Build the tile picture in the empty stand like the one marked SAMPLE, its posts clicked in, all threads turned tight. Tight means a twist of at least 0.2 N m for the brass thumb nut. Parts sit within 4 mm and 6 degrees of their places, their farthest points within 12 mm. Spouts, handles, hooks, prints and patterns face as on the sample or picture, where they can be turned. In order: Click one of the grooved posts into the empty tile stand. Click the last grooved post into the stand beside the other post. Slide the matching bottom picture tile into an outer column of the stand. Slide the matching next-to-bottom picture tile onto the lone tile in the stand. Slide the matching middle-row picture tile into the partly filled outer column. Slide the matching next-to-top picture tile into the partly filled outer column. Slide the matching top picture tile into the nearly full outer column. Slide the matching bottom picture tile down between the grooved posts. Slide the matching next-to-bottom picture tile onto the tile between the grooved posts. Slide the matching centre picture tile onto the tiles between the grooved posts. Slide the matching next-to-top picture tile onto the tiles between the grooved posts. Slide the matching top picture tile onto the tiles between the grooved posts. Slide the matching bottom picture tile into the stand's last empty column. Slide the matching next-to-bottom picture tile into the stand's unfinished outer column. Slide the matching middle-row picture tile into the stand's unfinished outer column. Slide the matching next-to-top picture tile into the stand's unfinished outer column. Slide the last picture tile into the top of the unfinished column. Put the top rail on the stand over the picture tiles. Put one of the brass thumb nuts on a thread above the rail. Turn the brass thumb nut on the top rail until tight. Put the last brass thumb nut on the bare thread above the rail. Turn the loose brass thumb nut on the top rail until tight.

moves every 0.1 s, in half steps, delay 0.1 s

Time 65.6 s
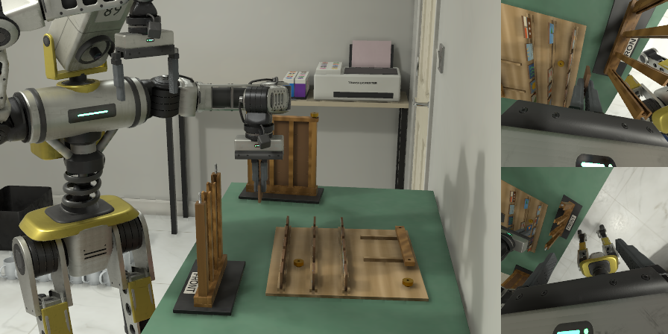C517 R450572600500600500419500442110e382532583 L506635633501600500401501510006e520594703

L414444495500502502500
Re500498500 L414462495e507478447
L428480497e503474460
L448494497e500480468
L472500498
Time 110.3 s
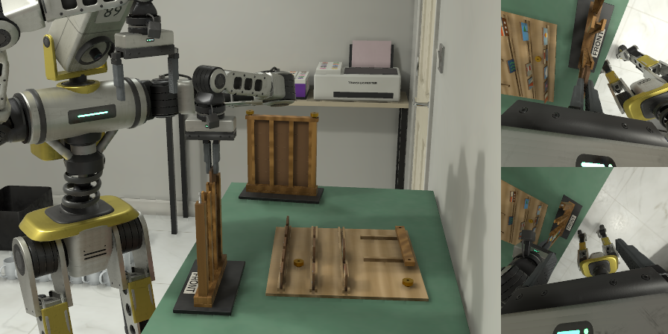C517 R450572600500600500419500442110e382532583 L481626632500600500401500511006e521587690

L500528500
L500514500
hold
hold
L500502500500498500513
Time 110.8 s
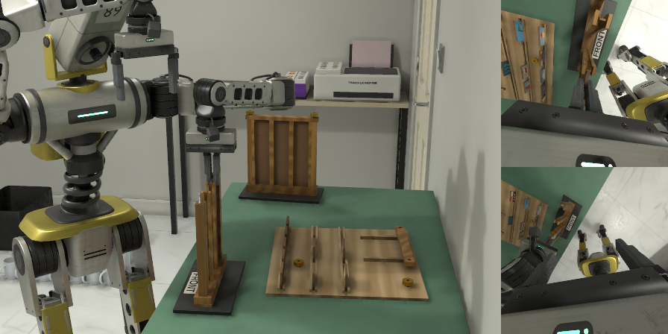C517 R450572600500600500419500442110e382532583 L481632632500600500401500511006e521590691

hold
L500502500500500500500
hold
L500496500
L500478500
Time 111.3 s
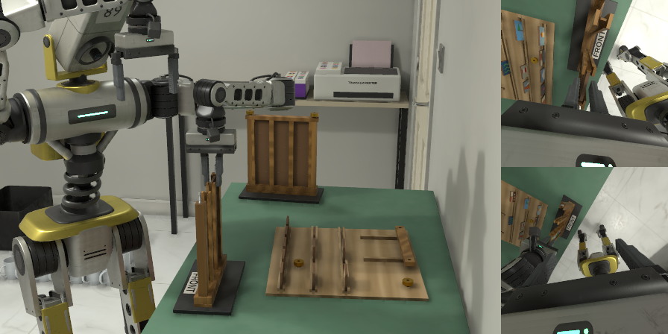C517 R450572600500600500419500442110e382532583 L481633632500600500401500511019e521590691

L502458502
L517444517
L536440534
L553462549
L562494556
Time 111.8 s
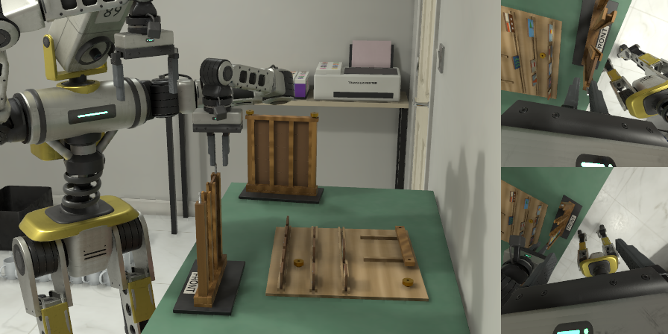C517 R450572600500600500419500442110e382532583 L486620637500600499401500511019e521587695

L560532554
L553562549
L549576547
L549578545
L549576545500498498500
